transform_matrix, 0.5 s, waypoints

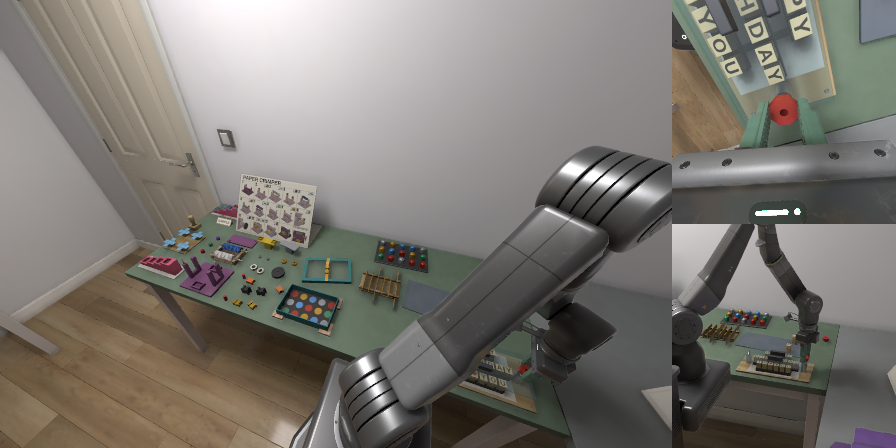R 315 -374 72, 0 0 -100, 97 -24 0, 29. Base. Camera -88 27 751, 75 27 -60, 34 -94 0
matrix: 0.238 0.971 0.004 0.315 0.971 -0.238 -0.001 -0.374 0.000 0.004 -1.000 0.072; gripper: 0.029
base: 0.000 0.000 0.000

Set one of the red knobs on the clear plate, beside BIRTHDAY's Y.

matrix: 0.971 0.240 0.001 0.316 0.240 -0.971 -0.003 -0.373 0.000 0.003 -1.000 0.070; gripper: 0.000
